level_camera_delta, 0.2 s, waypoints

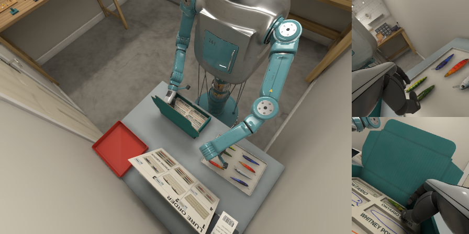R -138 967 461, -3 83 -56, -54 -49 -68, 9, tips 15 29 125, 16 63 126, 7 44 68. L 166 940 214, 12 99 -10, -63 0 -77, 13, tips 17 -27 106, 17 -67 108, 6 -43 74. Base. Camera 1005, -10 91 40, 99 11 0

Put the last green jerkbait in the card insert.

R500500500t500500500i500500500m500499503 L500499500499498501501t500500499i500499500m500500499 B500500500
